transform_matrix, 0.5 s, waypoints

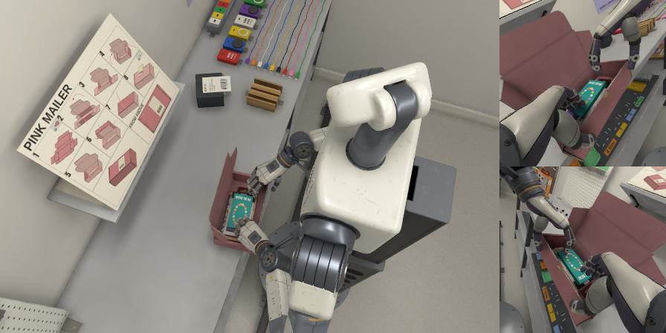R 262 -73 848, 6 29 -96, 72 65 24, 60, tips 15 9 124, 21 84 125, 4 85 125, -13 85 122, -27 87 109. L 256 67 819, 13 -26 -96, -86 45 -24, 61, tips 15 -9 124, 21 -85 126, 4 -85 125, -13 -85 122, -27 -87 109. Base. Camera 164 412 2122, 13 -40 -91, -94 -33 1
right matrix: -0.695 0.717 0.058 0.262 0.699 0.655 0.287 -0.073 0.168 0.240 -0.956 0.848; gripper: 0.060; thumb: 0.015 0.009 0.124; index: 0.021 0.084 0.125; middle: 0.004 0.085 0.125; ring: -0.013 0.085 0.122; little: -0.027 0.087 0.109
left matrix: -0.490 -0.862 0.130 0.256 -0.855 0.446 -0.263 0.067 0.169 -0.240 -0.956 0.819; gripper: 0.061; thumb: 0.015 -0.009 0.124; index: 0.021 -0.085 0.126; middle: 0.004 -0.085 0.125; ring: -0.013 -0.085 0.122; little: -0.027 -0.087 0.109
base: 0.000 0.000 0.000

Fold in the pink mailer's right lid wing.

right matrix: -0.669 0.740 0.067 0.302 0.724 0.628 0.285 -0.064 0.169 0.239 -0.956 0.820; middle: 0.004 0.084 0.125; ring: -0.013 0.086 0.122
left matrix: -0.525 -0.843 0.120 0.292 -0.834 0.482 -0.269 0.067 0.169 -0.241 -0.956 0.819; gripper: 0.062; index: 0.021 -0.084 0.126; middle: 0.004 -0.086 0.126; little: -0.028 -0.087 0.109
